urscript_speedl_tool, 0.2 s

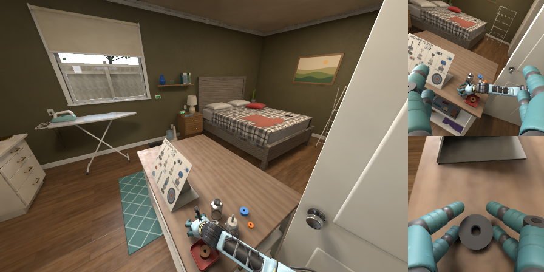R -48 688 446, -38 66 64, 86 0 51, 26, tips 19 -22 130, 19 20 129, -19 27 131, -19 -28 131. L -305 137 124, 61 27 75, 79 -28 -55, 112, tips 19 66 131, 19 -66 131, -19 -66 131, -19 66 131. Base. Camera 1517, 0 42 91, 100 0 0

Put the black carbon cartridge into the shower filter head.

speedl(in_tool([0.043, 0.004, -0.044, 0.00, 0.00, 0.00]), a=5) # right
rq_move(213) # right
set_thumb([0.000, -0.065, 0.019]) # right
set_index([0.000, 0.098, 0.037]) # right
set_middle([0.000, 0.097, 0.034]) # right
set_ring([0.000, -0.095, 0.034]) # right
speedl(in_tool([0.000, 0.000, 0.000, 0.00, 0.00, 0.00]), a=5) # left
rq_move(0) # left
set_thumb([0.000, 0.000, 0.000]) # left
set_index([0.000, 0.000, 0.000]) # left
set_middle([0.000, 0.000, 0.000]) # left
set_ring([0.000, 0.000, 0.000]) # left
set_base([0.000, 0.000, 0.00])
